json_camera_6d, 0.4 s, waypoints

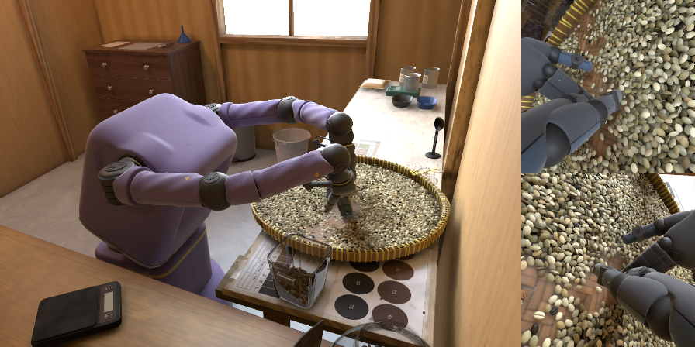R 223 124 1029, 21 97 10, 28 -16 95, 23, tips 62 75 74, 26 113 100, 7 113 100. L 256 52 1159, 36 65 67, 14 -75 65, 23, tips 63 -75 73, 26 -113 100, 7 -113 100. Camera 649, -5 -88 -48
{"right": {"position": [0.223, 0.124, 1.029], "rotation": [-0.938, 0.168, 0.303, 0.278, -0.156, 0.948], "gripper": 0.023, "thumb": [0.062, 0.075, 0.074], "index": [0.026, 0.113, 0.100], "middle": [0.007, 0.113, 0.100]}, "left": {"position": [0.256, 0.052, 1.159], "rotation": [-0.923, 0.137, 0.359, 0.143, -0.745, 0.651], "gripper": 0.023, "thumb": [0.063, -0.075, 0.073], "index": [0.026, -0.113, 0.100], "middle": [0.007, -0.113, 0.100]}}

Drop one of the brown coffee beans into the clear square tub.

{"right": {"position": [0.223, 0.124, 1.030], "rotation": [-0.938, 0.168, 0.304, 0.279, -0.157, 0.948], "gripper": 0.024, "thumb": [0.062, 0.075, 0.074], "index": [0.026, 0.116, 0.098], "middle": [0.007, 0.113, 0.100]}, "left": {"position": [0.256, 0.052, 1.159], "rotation": [-0.923, 0.137, 0.359, 0.143, -0.746, 0.650], "gripper": 0.024, "thumb": [0.063, -0.075, 0.073], "index": [0.026, -0.116, 0.098], "middle": [0.007, -0.114, 0.100]}}
